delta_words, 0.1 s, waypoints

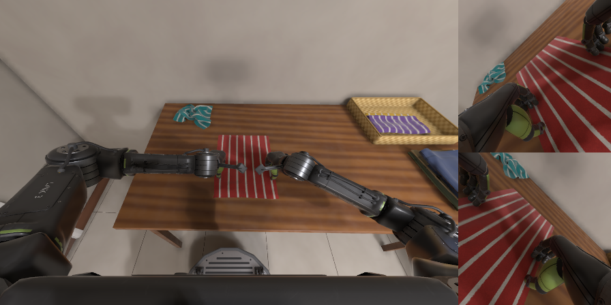R 167 579 352, 0 100 0, -10 0 99, 38, tips 15 20 124, 21 73 125, 4 73 125, -13 74 122, -28 76 109. L -36 578 359, 0 100 0, -14 0 -99, 37, tips 15 -21 124, 21 -73 125, 4 -73 125, -13 -74 122, -28 -76 109. Base. Head 0 52. Camera 1354, 0 79 62, 100 0 0

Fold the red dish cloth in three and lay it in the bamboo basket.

R down 4 tipaway 0 close 1t500500500i500500500m500500500l500500500 L left 1 down 5 tipaway 0 close 1t500500500m500501500l500500500 B500501500 E501500
